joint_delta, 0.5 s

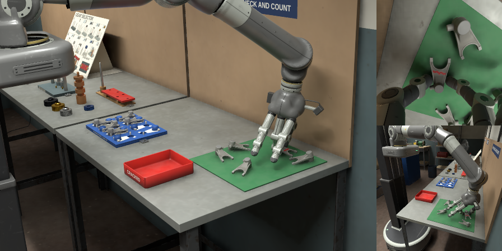R joints 14 84 -12 45 0 71 106, 717 -197 29, -10 12 -99, -89 -46 3, 25, tips 0 -26 176, 30 125 157, 0 23 178, -30 124 157. Torso joints 945. Base. Camera -252 -1370 652, 46 82 -34, 86 -50 -5

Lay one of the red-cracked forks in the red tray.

R499506498491497507502478t500510497i500493506m500485495r500491507 B500500500
